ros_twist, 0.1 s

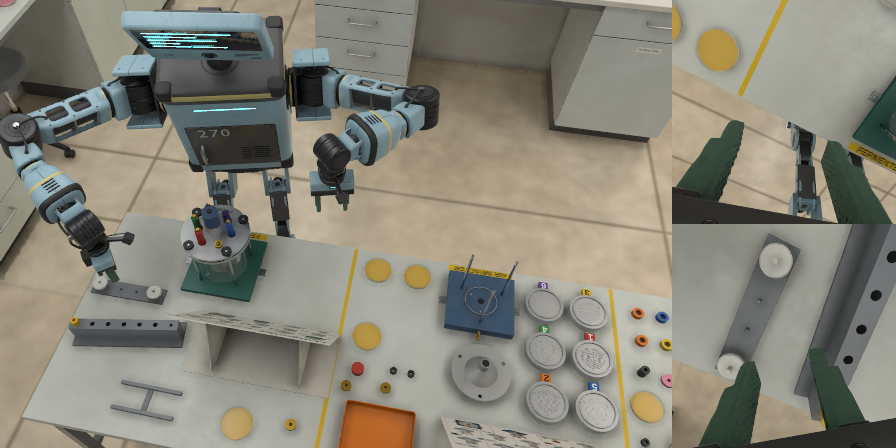R 465 -337 196, 0 0 -100, 91 40 0, 38. L 388 279 339, 0 0 -100, 1 -100 0, 60. Base. Camera 1319 226 1539, -59 4 -81, 7 100 0

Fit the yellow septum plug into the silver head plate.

right_twist: {linear: {x: 0.089, y: -0.149, z: -0.084}, angular: {x: 0.05, y: 0.00, z: -0.69}}
right_gripper: {position: 0.038}
left_twist: {linear: {x: 0.000, y: 0.000, z: 0.000}, angular: {x: 0.00, y: 0.00, z: 0.00}}
left_gripper: {position: 0.060}
cmd_vel: {linear: {x: 0.000, y: 0.000}, angular: {z: 0.00}}
